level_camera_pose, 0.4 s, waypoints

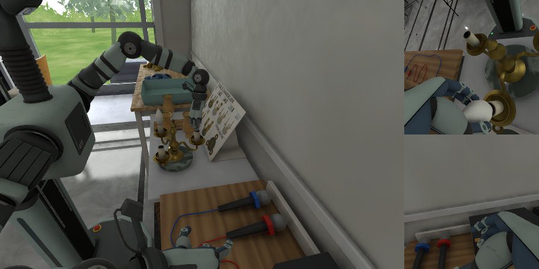R 15 360 197, 25 57 78, 95 -1 -30, 47, tips 12 -1 104, 12 79 105, 5 37 62, -9 34 55. L -19 443 767, 14 93 34, 31 -37 88, 31, tips 13 -17 104, 20 -61 105, 5 -60 105, -8 -35 48. Base. Camera 648, 1 55 83, 100 -1 0
R504590299525557578595499470047t500500500i500500500m500500500r500500500 L495611442514593534531463588031t500500500i500500500m500500500r500500500 B500500500

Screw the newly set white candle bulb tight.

R504590299525557578595500470047t500499500 L495611442537592511588461528016t500489498i499507499m500505499r500499499
